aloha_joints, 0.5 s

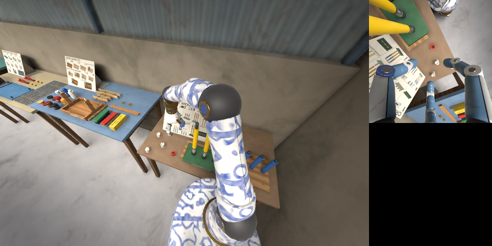R joints -20 30 11 94 -6 57 -66, 490 229 330, -1 0 -100, -15 99 0, 61, tips 0 -38 147, 33 19 147, -33 19 147. Torso joints 576. Base. Camera 19 153 918, 66 2 -75, 2 -100 0
[-0.354, 0.528, 0.185, 1.633, -0.110, 0.999, -1.150, 0.43, 0.000, -0.038, 0.147, 0.033, 0.019, 0.147, -0.033, 0.019, 0.147, 0.576, 0.000, 0.000, 0.000]

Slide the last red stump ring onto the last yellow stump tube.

[-0.398, 0.758, 0.169, 1.666, -0.179, 0.731, -1.121, 0.43, 0.000, -0.038, 0.146, 0.033, 0.019, 0.147, -0.034, 0.019, 0.146, 0.576, 0.000, 0.000, 0.000]
